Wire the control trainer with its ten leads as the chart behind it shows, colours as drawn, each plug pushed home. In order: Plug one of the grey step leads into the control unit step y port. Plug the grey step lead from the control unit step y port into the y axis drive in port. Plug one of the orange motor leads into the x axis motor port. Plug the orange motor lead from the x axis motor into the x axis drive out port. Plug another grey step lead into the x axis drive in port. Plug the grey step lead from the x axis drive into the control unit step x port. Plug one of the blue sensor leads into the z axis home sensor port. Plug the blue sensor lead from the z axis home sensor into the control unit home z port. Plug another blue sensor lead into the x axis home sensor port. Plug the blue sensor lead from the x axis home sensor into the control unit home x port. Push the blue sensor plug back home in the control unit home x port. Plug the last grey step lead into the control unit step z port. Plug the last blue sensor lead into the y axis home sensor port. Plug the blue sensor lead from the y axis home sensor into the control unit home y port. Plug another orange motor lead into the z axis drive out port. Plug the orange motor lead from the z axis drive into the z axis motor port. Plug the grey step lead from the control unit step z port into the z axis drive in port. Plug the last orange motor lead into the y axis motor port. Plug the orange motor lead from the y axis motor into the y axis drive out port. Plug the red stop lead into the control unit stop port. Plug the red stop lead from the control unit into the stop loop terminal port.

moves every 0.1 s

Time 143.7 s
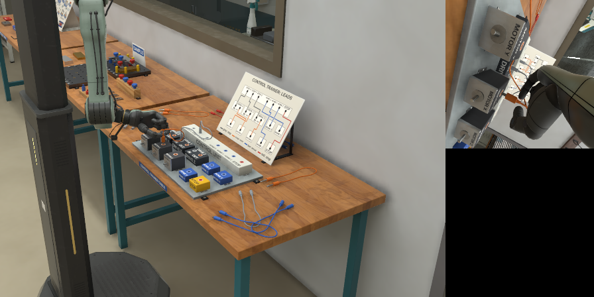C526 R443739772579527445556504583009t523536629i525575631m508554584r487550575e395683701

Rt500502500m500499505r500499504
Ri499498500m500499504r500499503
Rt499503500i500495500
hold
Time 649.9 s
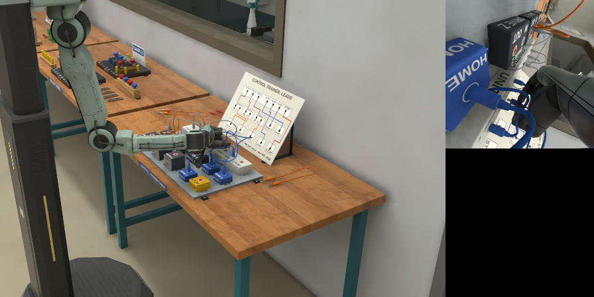C526 R508746770582536545451501587000t522542629i524566632m508554576r487552567e392715715

R501503500501500503500
R500503500
R500503500
R500503500
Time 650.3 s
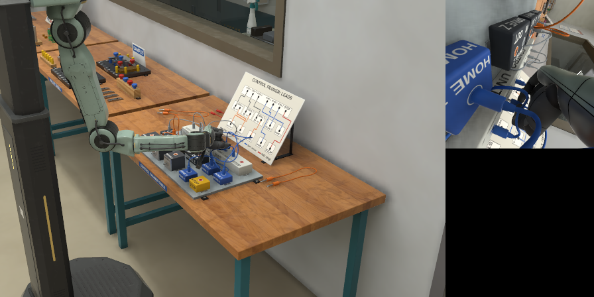C526 R508747770581537545451499587000t522542629i524566632m508554576r487552567e393715715

R500503500t501511495i502489494r500499500
Rt502513494i503487492
Rt502514493i503486491
Rt502516492i502484490
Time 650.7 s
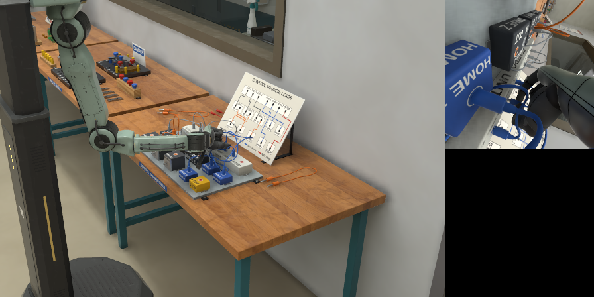C526 R508748770581537546451499587000t522543629i527567632m508554576r487551567e393714715

Rt503517491i501482489
Rt503518490i502482488
hold
R500500501
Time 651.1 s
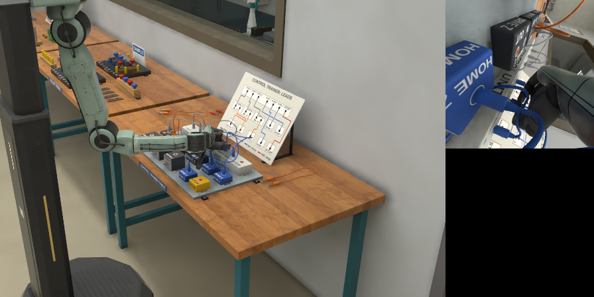C526 R508748770581537545451500587000t521543629i525566632m508554576r487551567e393715715

R500499501
R500497500
R500496500
R500497500t503516491i504483489
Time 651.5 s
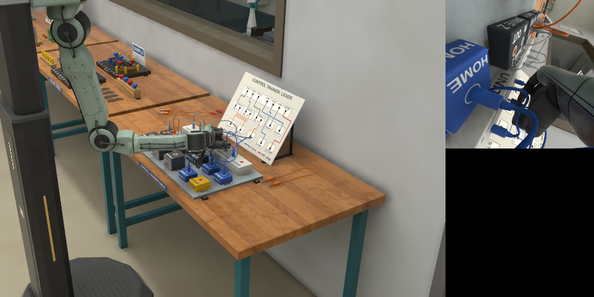C526 R508747770581538545451499587000t522543629i525566632m508554576r487551567e393715715

R500498501t502512494i502487492r500501500
R500498500t502509496i502490494
R500499500
hold
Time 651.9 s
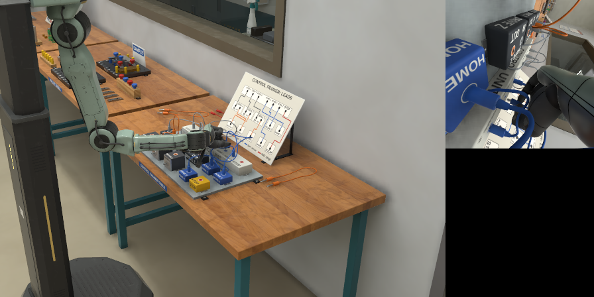C526 R508746770581537545451499587000t522542629i524566632m508554576r487552567e393715715

hold
hold
hold
hold
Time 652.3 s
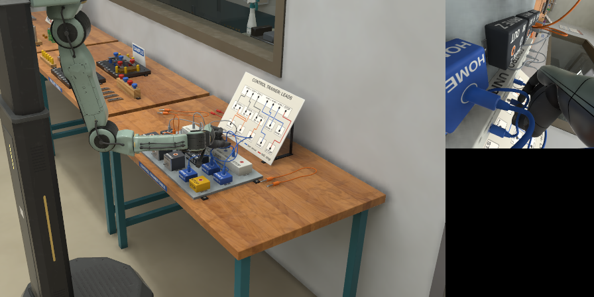C526 R508746770581537545451499587000t522542629i524566632m508554576r487552567e393715715

R500501499
R500501498
R500501498
R500502499
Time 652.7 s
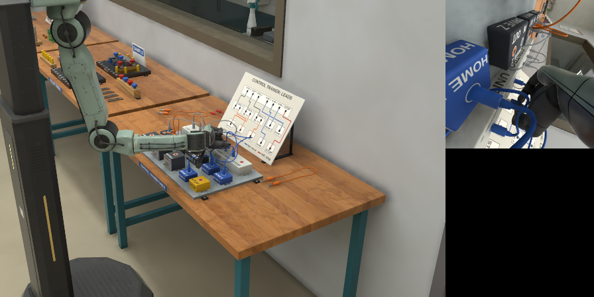C526 R508747769581537545451499587000t522543629i524566632m508554576r487552567e393715715

R500503500
R500503500
R500503500t501510495i502489494r500499500
Rt502512494i503488493
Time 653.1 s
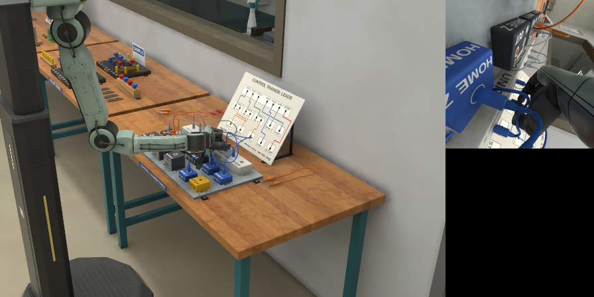C526 R508748769581537545451499587000t521543629i524566632m508554576r487552567e393715715

R500502500t502513493i503486492
Rt502515493i502485491
Rt503516491i502483489
Rt503517490i503482488
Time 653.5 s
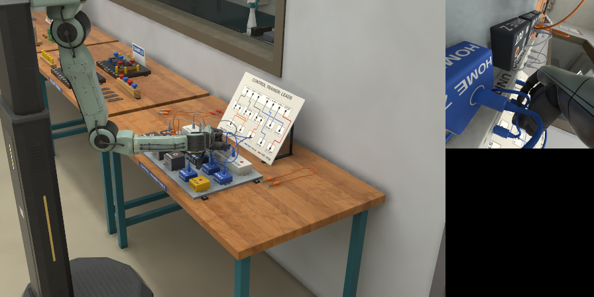C526 R508748770581537545451499587000t522543629i525567632m508554576r487551567e393715715

R500502499
hold
R500502500
hold
R500503500
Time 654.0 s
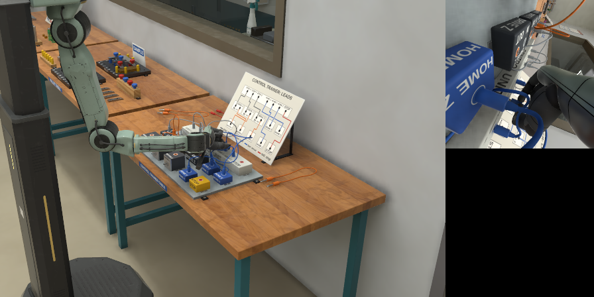C526 R508748770581537545451499587000t521543629i524567632m508554576r487551567e393715715

R500504500
R500505500
hold
hold
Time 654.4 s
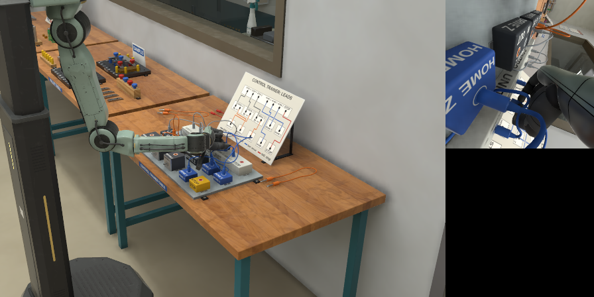C526 R508748770581537545451499587000t521543629i524567632m508554576r487551567e393714715

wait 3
R500503500t503516492i504484490m500500501r500500501
R500501500t502508495i502493494m500499506r500498505
Rt501498499i500504497m500498509r500497508
Rt501495500i499508498m500499507r500499507
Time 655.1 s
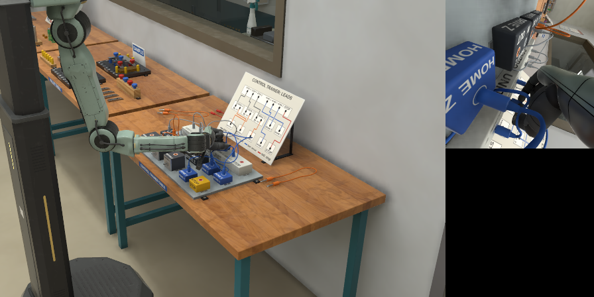C526 R508748770581538545451500587000t522542628i525569630m508552583r487549574e393715715

R500500500t501494500i499508499m500500504r500499507
R501498500t501495501i499505501m500500503r500500505
R501496501t501496500m500500503
R502495501m500500503
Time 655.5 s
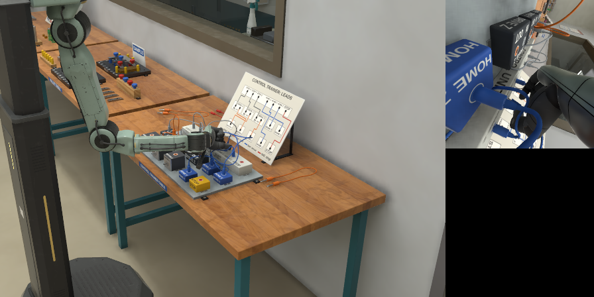C526 R508747770581538545451500587008t523536629i523576631m508552587r487549579e393714715

R502495501t500499500i500499500m500500503
R502495500
R501497500t500501500
Rt500501500m500501501
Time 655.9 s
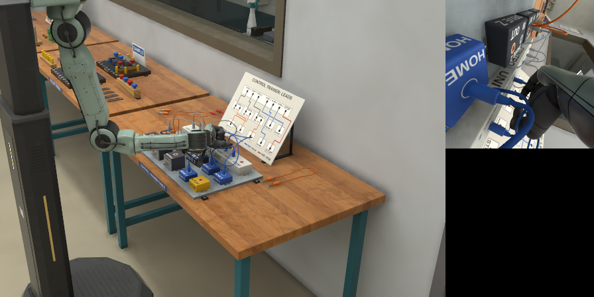C526 R509746770581537545451499587008t523536629i524575631m508552589r487549579e394714715

hold
Rt500501500
Rt499500500i500499500
Rt500503500i501496500
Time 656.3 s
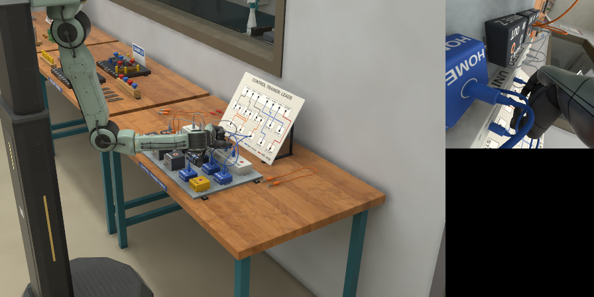C526 R509746770581537545451499587007t522537629i524575631m508553590r487549579e394714715

Rt500504500i501495500
Rt500504500i501495500
Rt500503500i500495500
Rt500503500i500495500
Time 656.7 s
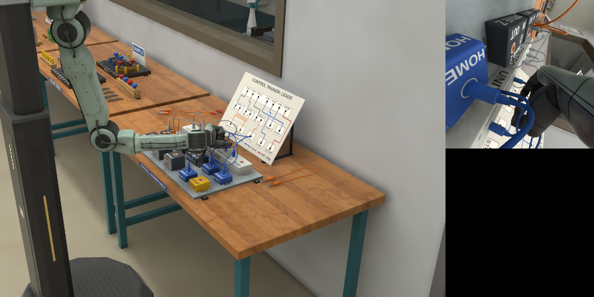C526 R509746770581537545451499587000t522541629i525568631m508553590r487549579e394714715

Rt500498500i500495500
Rt500500499i500499499
Rt501507497i501494497m500500498r500500499
Rt501514494i502489493m500499496r500500496
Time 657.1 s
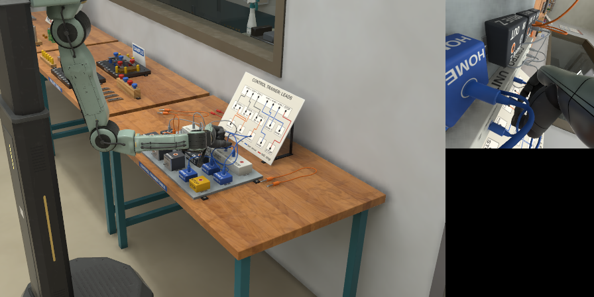C526 R509746770581537545451499587000t522541629i525566630m508553589r487549579e394714715

Rt502517492i503486492
R500501500m500500496r500500496
R500502500t502512494i502489494m500500496r500500497
R500504500t502510496i502491496m500500496r500500497
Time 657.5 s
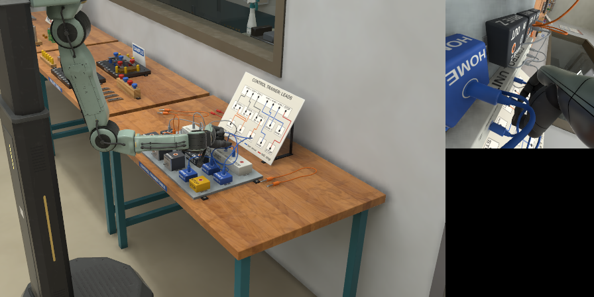C526 R509746770581537545451499587000t522542629i525566631m508552583r487549574e394714715

R500505500t502511495i502490495m500500496r500501497
R499507500t502513494i503488494m500500496r500501497
R499509500t502515492i502486492m500500496r500501497
R498510500t503517491i501484490m500500497r500501497
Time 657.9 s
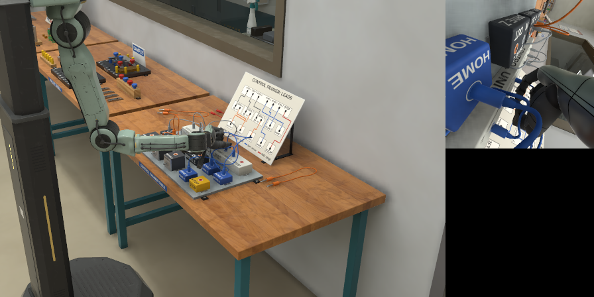C526 R509747770581537546451499587000t520543629i531566633m508552578r487550570e394714715

R499511499t504518490i498482487m500501497
R499511498t505519490i499481487r500501498
R499510499t507519490m500502499
hold
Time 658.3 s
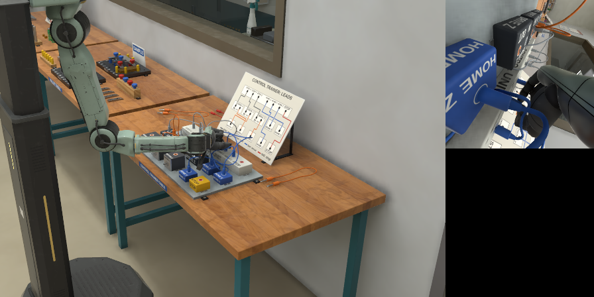C526 R509748770581537546451499587000t517543629i525566631m508554576r487551567e394714715

hold
hold
R500504500t508518491i503482489
R500501500t507511494i502490493m500499504r500499504
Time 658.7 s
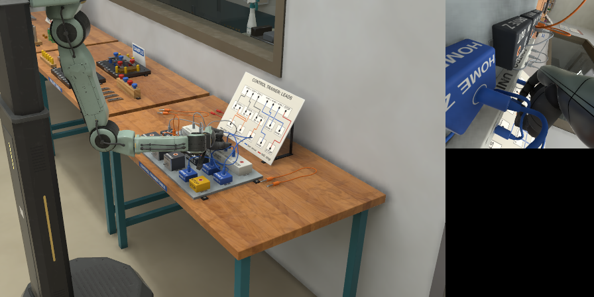C526 R509748770581537545451499587000t517543629i525566631m508555576r487551567e394714715

R500500500t505501498i499502497m500498509r500499507
R500501500t504495500i499509499m500499508r500498511
R500501500t505495501i498509500m500499509r500498508
R500500500t504495501i498508501r500499505
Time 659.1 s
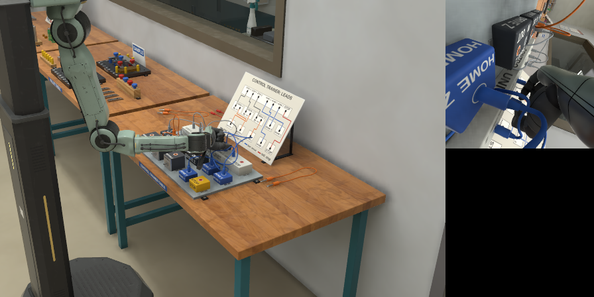C526 R509748770581538545451499587005t522539629i524574630m508552587r487549579e394714715

R501498500t503497500i499502500
R502496500t502498500
R502496500
R502497500t500499500i500499500
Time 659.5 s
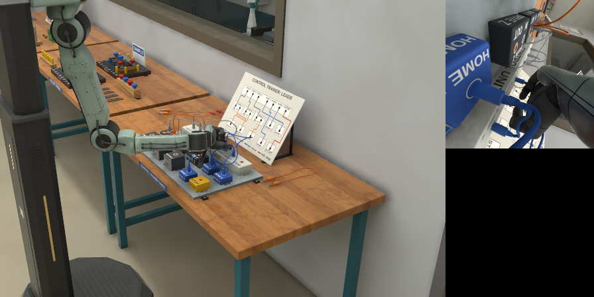C526 R509747770581538545451499587008t524537629i524575630m508552589r487549580e394714715

R501498500
Rt499500500
hold
Rt498501500
hold
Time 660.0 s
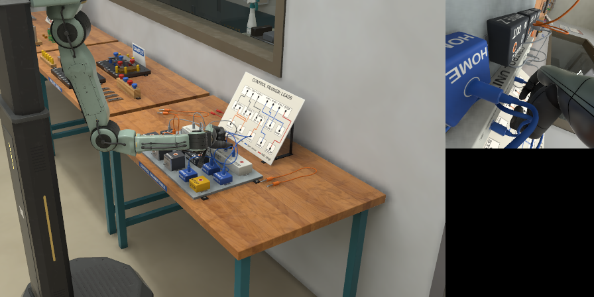C526 R509746770581537545451499587007t523537629i524575630m508552589r487549580e394714715

Rt499501500
hold
R502499500t500501500
R503498499
hold
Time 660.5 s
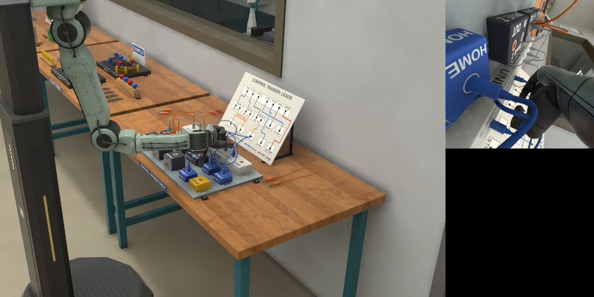C526 R510746770581537545451499587006t522538629i524575630m508552589r487549580e395714715

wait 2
Rt500502500i500497500
Rt500504500i500495500
Ri501495500
Rt500503500i501495500
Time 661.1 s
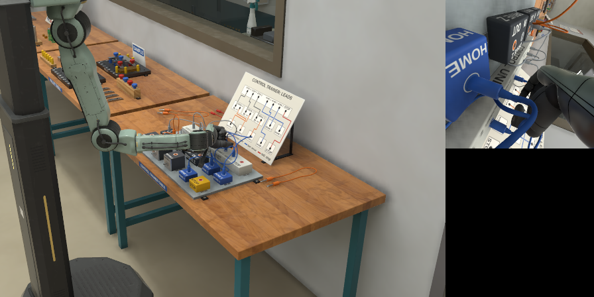C526 R510746770581537545451499587001t522541629i524571631m508552589r487549580e395714715

Rt500503500i501495500
Rt500503500i500495500
Rt500504500i500501500
Rt500502499i500497499
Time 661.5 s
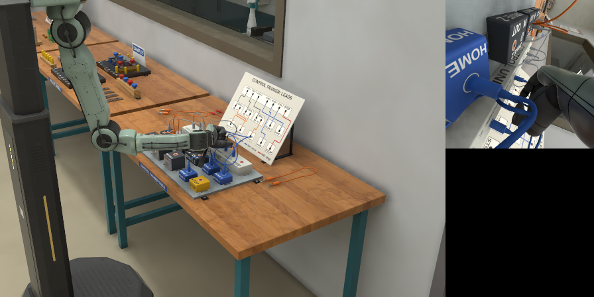C526 R510746770581537545451499587000t522544629i525567631m508552589r487549580e395714715

Rt501508495i502491495m500500497r500500497
Rt502514492i503484491m500499496r500500496
Rt502515491i503484490m500500496
R500501500i503485491m500500496r500500497
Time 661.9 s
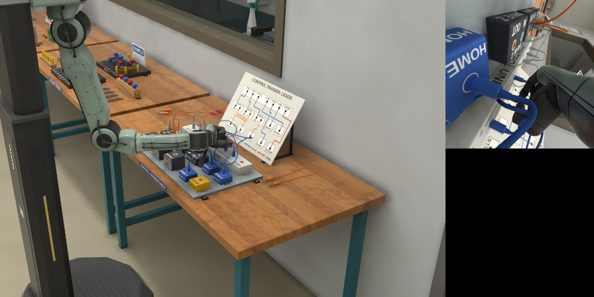C526 R510746770581537545451499587000t523546627i526565630m508552586r487549576e395714715

R500503500t502515492i502484491m500500496r500500497
R499505500m500500496r500500497
R499507499m500500496r500501497
R499509499m500500496r500501497
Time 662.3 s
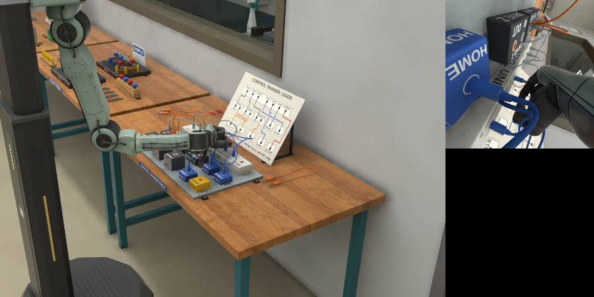C526 R510746770581537546451499587000t522547627i526565630m508552580r487549572e395714715

R499511499
R499513499m500501498r500501497
R499511499
R498511499
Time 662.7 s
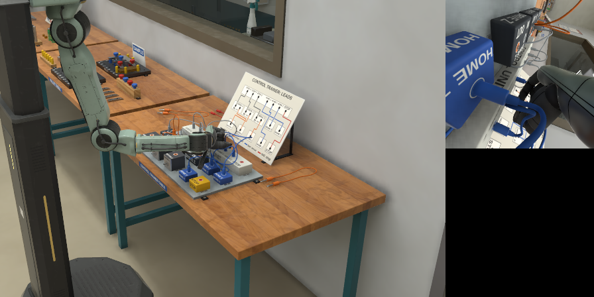C526 R510747770581537546451499587000t522548626i525566630m508553577r487550569e395714715

R498512499i503483490m500501498r500501499
hold
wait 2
Rt503510495i503488492m500500503r500500501
Rt502500499i501498497m500499507r500498506
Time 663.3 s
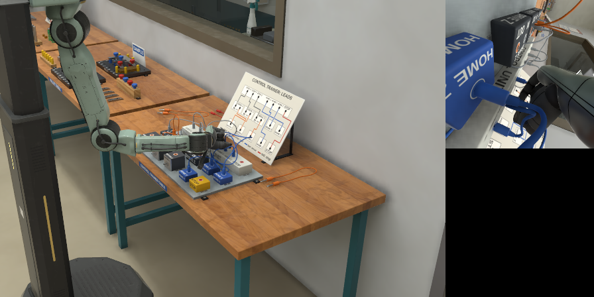C526 R510748770581537545451499587000t521548626i525566630m508554576r487551568e395714715

Rt501492502i499507500m500497510r500497509
Rt501490503i498508501m500499509r500499507
Rt501490503i499507501m499501507r500499506
hold
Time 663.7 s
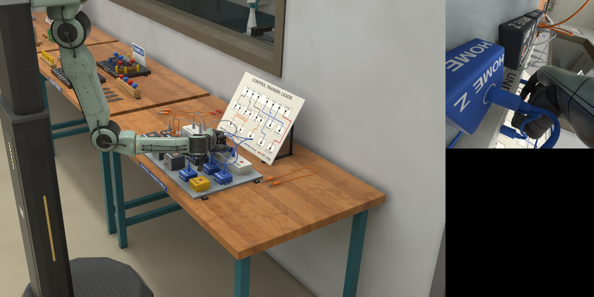C526 R509751770581538545451499587006t522538629i524575631m508552587r487549577e395714715

Rt501496501i500501500
Ri500499499m500500501
Rt501498500
Rt501499500i500499500
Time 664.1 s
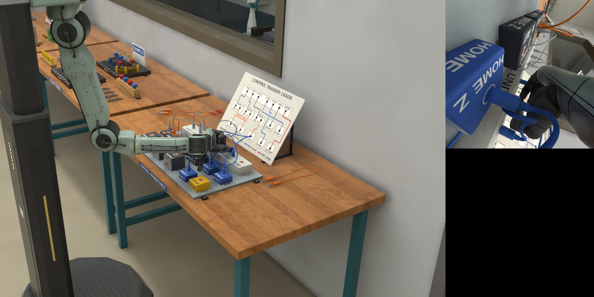C526 R509750770581538545451500587009t522536629i524576630m508553589r487548579e395714715

R501500500t501500499
hold
hold
Rt500501501
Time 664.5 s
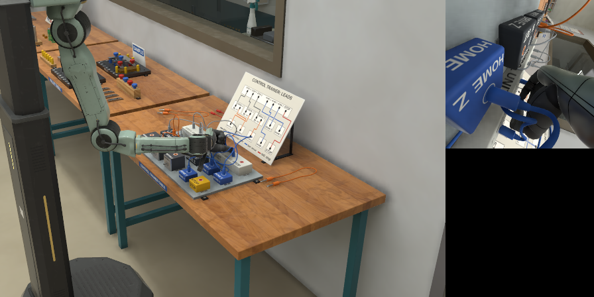C526 R509750770581538545451500587008t523537628i524575631m508553590r487548579e395714715

R500500500t500501501
R500499500
hold
hold
hold
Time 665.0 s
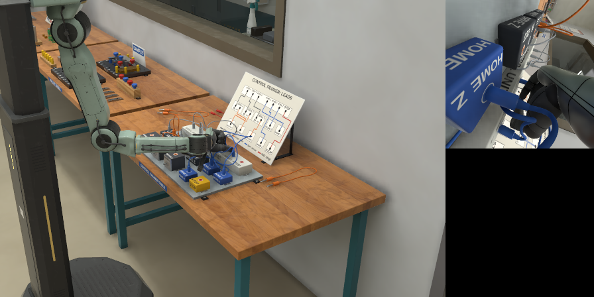C526 R509750770581537545451500587007t523537629i524575631m508553590r487548579e395714715

R500500500
Rt499501499
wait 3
R500499500
hold
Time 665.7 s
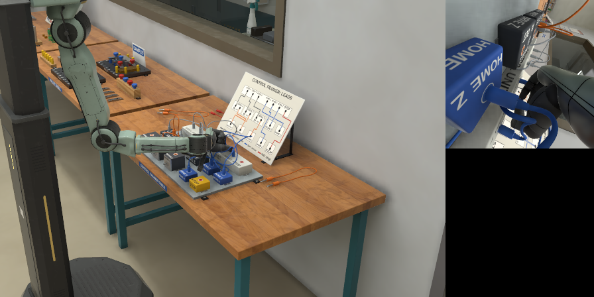C526 R509750770581537545451499587006t522539628i524575631m508553590r487548579e395714715

hold
Rt501499500
hold
hold
Rt500500501
R500499500
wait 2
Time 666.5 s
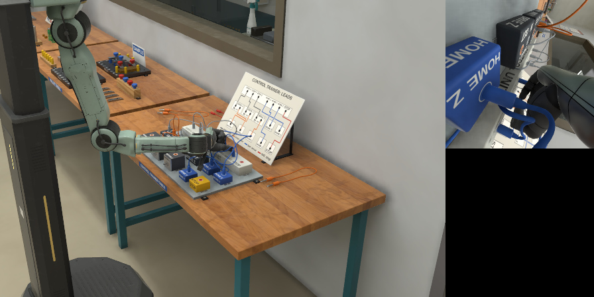C526 R509749770581537545451499587007t522538629i524575631m508553590r487548579e395714715

hold
hold
hold
hold
R500499500
Rt500500499
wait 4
R501499500
hold
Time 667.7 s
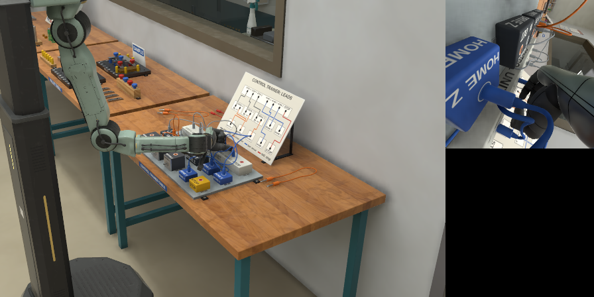C526 R509749770581537545451499587006t522538628i524575631m508553590r487548579e395714715

hold
Rt500499501
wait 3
R500499500
hold
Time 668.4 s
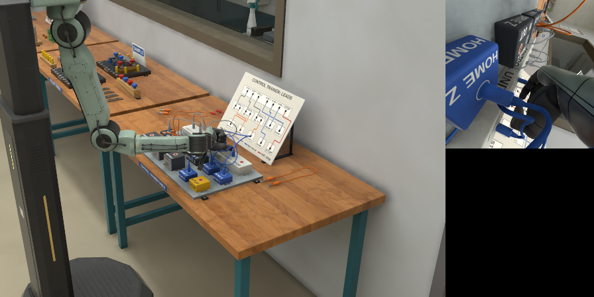C526 R509749770581537545451499587007t522537629i524575631m508553590r487548579e395714715

hold
Rt500501500
hold
hold
R500499500
hold
Rt500500499
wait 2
Rt500499500
R500499501
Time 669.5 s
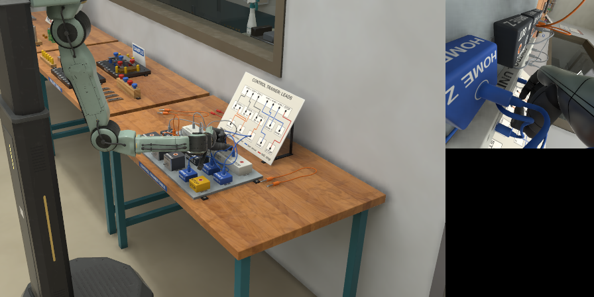C526 R509748770581537545451499587006t522539628i524575631m508553590r487548579e395714715

hold
hold
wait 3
R500499500
hold
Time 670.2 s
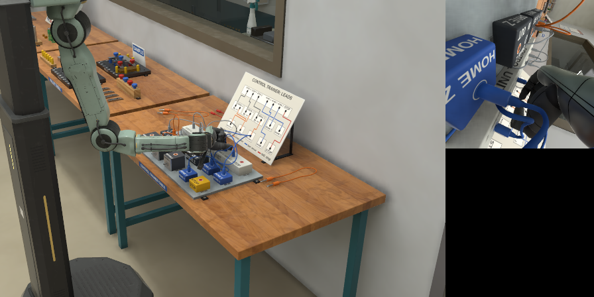C526 R509748770581537545451499587007t522538628i524575631m508553590r487548579e394714715

hold
hold
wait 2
R500499500
hold
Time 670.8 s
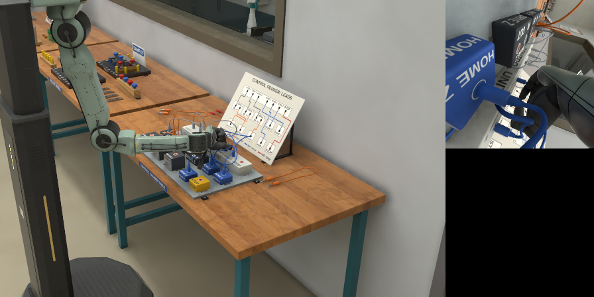C526 R509748770581537545451499587007t522538628i524575631m508553590r487548579e394714715

hold
hold
hold
hold
R500499500t500501500
